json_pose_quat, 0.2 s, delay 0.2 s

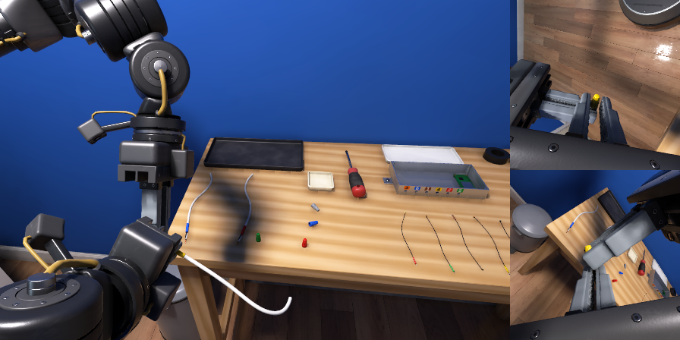R 564 205 199, 0 82 -57, 42 52 74, 5. L 543 220 212, 0 -57 -82, 0 82 -57, 14. Camera 721 -33 526, -12 78 -61, 99 13 -4
{"right": {"position": [0.564, 0.205, 0.199], "rotation": [0.101, -0.192, -0.866, -0.451], "gripper": 0.005}, "left": {"position": [0.543, 0.220, 0.212], "rotation": [0.000, 0.002, -0.954, 0.301], "gripper": 0.014}}

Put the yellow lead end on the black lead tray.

{"right": {"position": [0.564, 0.205, 0.200], "gripper": 0.045}, "left": {"position": [0.542, 0.220, 0.212], "rotation": [0.000, 0.003, -0.954, 0.301], "gripper": 0.000}}
